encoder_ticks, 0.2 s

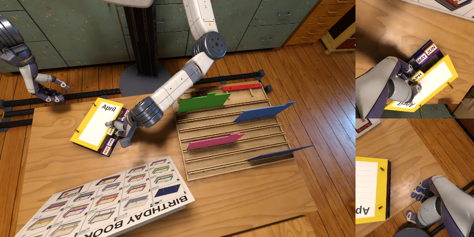R joints 59 49 -62 109 65 -83 104, 529 -153 102, -16 59 -79, 67 -52 -53, 31, tips 15 24 124, 21 70 125, 4 70 125, -13 71 121, -27 73 109. L joints 60 27 -64 69 92 -71 103, 618 34 64, -19 -93 -30, -23 -26 94, 0, tips 18 -42 122, 22 -57 124, 4 -55 122, -12 -57 122, -28 -60 109. Torso joints 651. Base. Camera 815 269 656, -40 3 -92, -11 99 8
2720,2601,1344,3292,2785,1104,3230,31,15,24,124,21,70,125,4,70,125,-13,71,121,-27,73,109,2734,2354,1324,2828,3100,1238,3217,0,18,-42,122,22,-57,124,4,-55,122,-12,-57,122,-28,-60,109,651,0,0,2048

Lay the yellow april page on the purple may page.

2720,2601,1344,3292,2785,1105,3230,31,15,24,124,21,70,125,4,70,125,-13,71,121,-27,73,109,2735,2355,1324,2829,3100,1238,3218,6,18,-38,122,22,-62,124,4,-60,122,-12,-63,122,-28,-66,109,651,0,0,2048
